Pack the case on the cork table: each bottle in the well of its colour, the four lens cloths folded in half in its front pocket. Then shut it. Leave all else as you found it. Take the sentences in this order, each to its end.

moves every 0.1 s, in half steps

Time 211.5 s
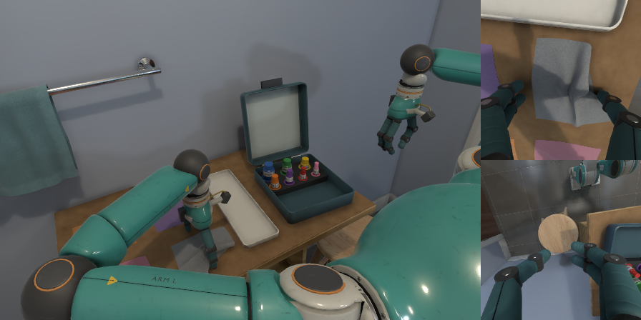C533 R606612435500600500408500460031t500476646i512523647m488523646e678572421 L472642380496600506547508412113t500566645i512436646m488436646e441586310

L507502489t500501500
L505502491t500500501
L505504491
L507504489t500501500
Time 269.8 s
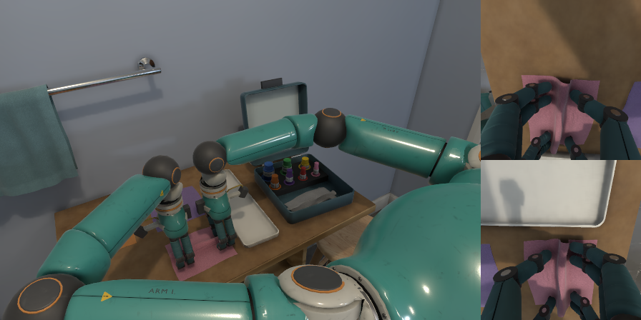C533 R483643386500600499548499412026t500477644i512521645m488521645e552586415 L460643373500600499452500588027t500523644i512478646m488478646e442585301

Rt500499501
L500508500
R500508500m500501501
Rt500498501i500502501m500502501 L500506498t500502501i500498501m500499501
R500506498t500499501 L502506498t500501501
R501506496m500503501 L501506496m500498501
Ri500500501m500500501 L503506495t500499500i500500501m500500501
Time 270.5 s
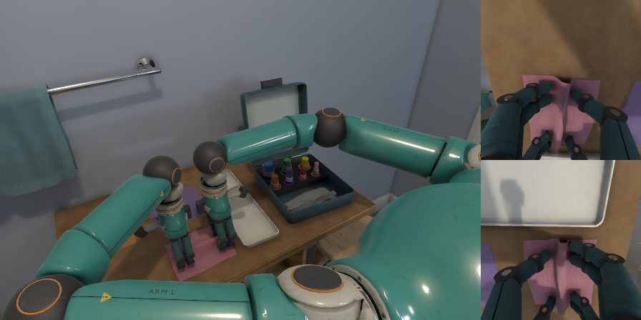C533 R483643385500600500548500412027t500476645i512521646m488521646e552586415 L460643373500600500452500588028t500524645i512479646m488479646e442585301

R503506495t500504499i500497500m500497500 L503506495t500495499i500503500m500503500
R503506495t500508498i500495499m500495499 L503506494t500492498i500505499m500505499
R503506495i500495499m500495499 Lt500492498i500505499
R501504496t500506498i500496499m500496499 L501504496t500494498i500504499m500504499
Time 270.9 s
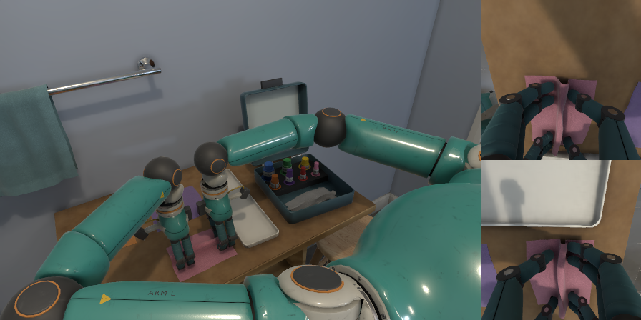C533 R484643384500600499548499412017t500482644i512517645m488516645e552586415 L460643372500600500452500588018t500518644i512483645m488483645e442585300

R502504498t500504499i500497499m500497499 L501504496t500496499i500504499
R502504498t500503500i500497500m500497500 L502504498m500503500
R502504498 L502504498t500498500
R502504498t500502500i500498500m500498500 L502504498i500502500m500502500
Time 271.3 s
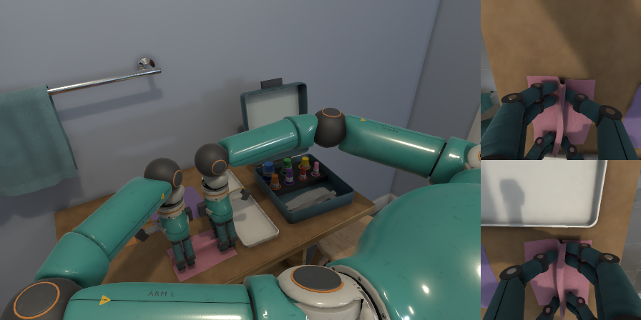C533 R484643384500600499548499412010t500486643i512513645m488513645e552586415 L461643371500600499452501588011t500514643i512486645m488486645e442584299

Rt500502500i500498500m500498500 L502504498t500498500i500502500m500502500
R502504500t500502500i500498500m500498500 L501504496
R502506498t500502500 L501504496t500498500i500502500m500502500
R502506498i500498500m500498500 L502504498
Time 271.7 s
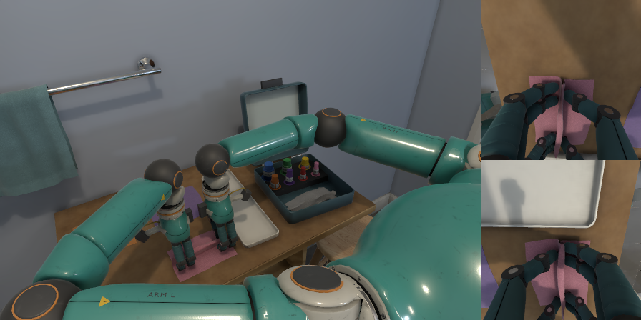C533 R485643383500600499548499412006t500487643i512511645m488511645e552586415 L461643370500600500452500588006t500512643i512489644m488489644e442584299

R502506498t500503499 L502504498t500498500
R501504496i500498500m500498500 L503506495i500501501m500501501
R503504495
R502504498t500502500 Li500501500m500501500
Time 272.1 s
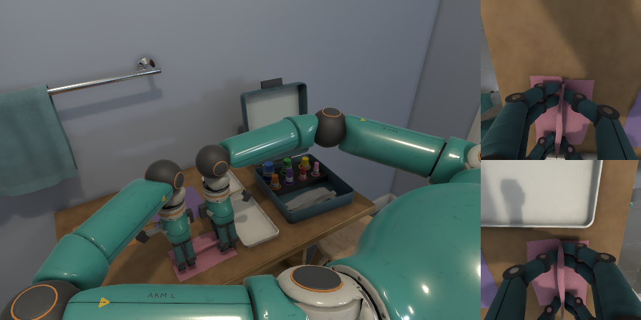C533 R485643382500600499548499412001t500490643i512508644m488508644e552586415 L461643370500600500452500588004t500511643i512491644m488491644e442584298

R500504500i500500501 L502504498t500497499i500501500m500501500
R500506500m500500501
Rt500502500i500499501
Rm500499501 Li500501500
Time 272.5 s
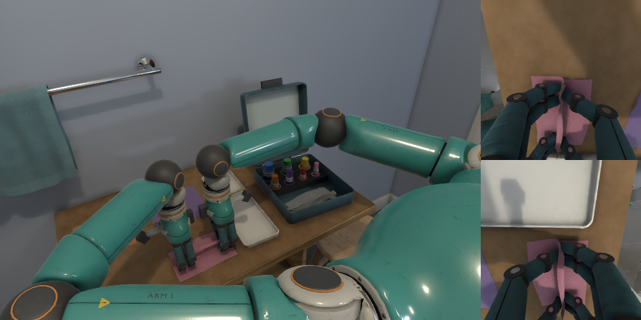C533 R485643382500600499548499412000t500491643i512507644m488507644e552586415 L462643369500600500452500588000t500509642i512492644m488492644e442584298

R500506500i500499500m500499500 L500504500t500499500
Rt500503499i500499500m500499500
Rm500499500 Lm500500501
hold
Ri500499500 Lt500499500
Rm500499500 Lm500501500
R500504502 Lt500498500
R500502502i500499500 L500502500
R500498502 L500498500i500501500
R500494502 L500494500i500502500
R500490500i500498500m500498500 L500490500
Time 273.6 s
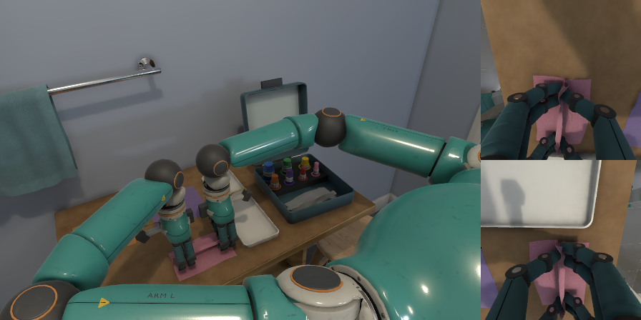C533 R485643383500600499548499412000t500492643i512506645m488507645e552586415 L462643370500600499452501588000t500508643i512492644m488493644e442584298

R500486500 L500486500t500498499m500502500
R498478500t500502500 L500478500
R498468500 L498468500
R502460500m500498499 L500460502i500502500
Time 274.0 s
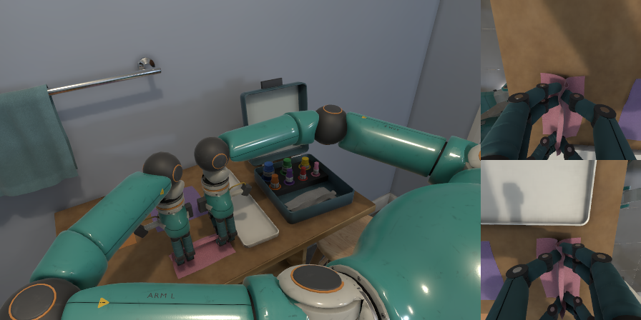C533 R485638382500600499548499412000t500493643i512506645m488506645e552583415 L462638369500600499452501588000t500508643i512493645m488493645e442583298

R505454503t500503499i500498499m500497499 L505454503
R509454509 L509454507
R516458512502500502500 L514458512502500502500t500497499
R522462515504502501500 L521460517m500502499
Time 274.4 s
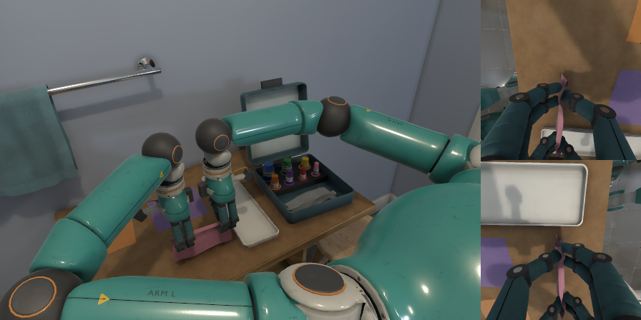C533 R487628384500600500548500412000t500493643i512506645m488506645e554578416 L463628371500600500452500588000t500508643i512493645m488493645e442581300

R527462519e523472521 L527462520504502501500
R530466524504502501500e528470524 L530466524504502501500
R532470526 L530470528504502501500i500502499
R534478528504502501500 L532478530504502501500
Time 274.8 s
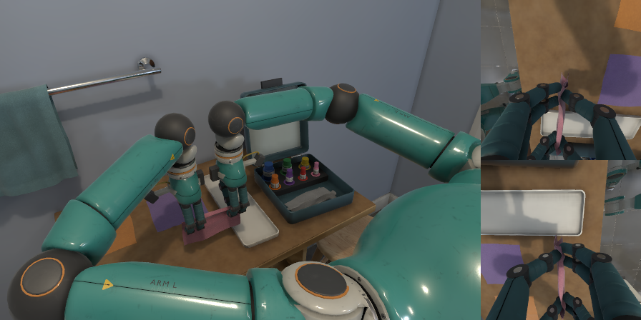C533 R493621389499600503547503412000t500493643i512506645m488506645e560573421 L470620376499600503453496588000t500508643i512493645m488493645e442580308

R534482530504502501500 L533482532505500503500
R535490532504502501500 L535490532505500503500e503494540
R535494534504502501500 L535496536504502501500e506494544
R537498535504502501500 L535498538504502501500
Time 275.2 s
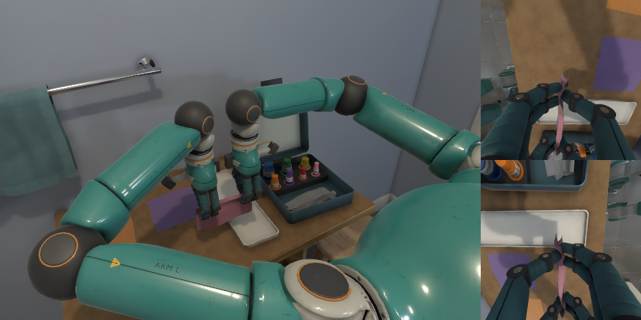C533 R501618396497600507545507411000t500493643i512506645m488506645e567571428 L477618384497600507454492588000t500508643i512493645m488493645e443579317

R537500537504502501500 L535498538504502501500
R537498537504502501500 L537498537506502501500
R537498535504502501500 L537500537506502503500
R537498535504502501500 L537500537505502503500
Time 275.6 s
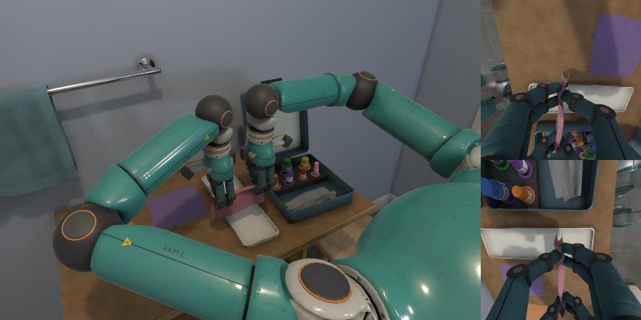C533 R510617404495599510544511411000t500493643i512506645m488506645e576571435 L486617392495599511455488589000t500508643i512493645m488493645e446579328

R537498537504502501500 L535498538504502501500
R537500537504502501500e546494524 L535498538504502501500
R535500536504500501500 L535498536506502503500
R537498535506500503500 L537498535
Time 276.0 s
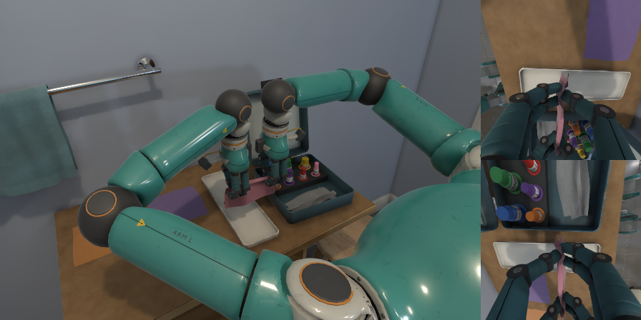C533 R518617412494599514543515411000t500493643i512506645m488506645e586571440 L494617400493599514457484589000t500508643i512493645m488493645e450579339

R537498535506502503500 L537498537504502501500
R537498533504502501500 L537500535506502503500
R539500533504502501500 L539500533506502503500e523492537
R541500531506502501500 L541500531506502501500e525490537
